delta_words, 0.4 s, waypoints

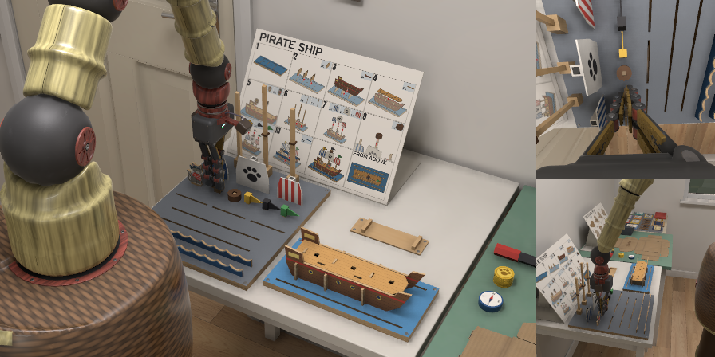R -133 1169 1592, 0 100 0, -51 0 -86, 3. Base. Camera 1207, -1 59 81, 100 2 0

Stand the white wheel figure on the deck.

R right 38 up 39 near 54 tipright 2 close 3 B500500500
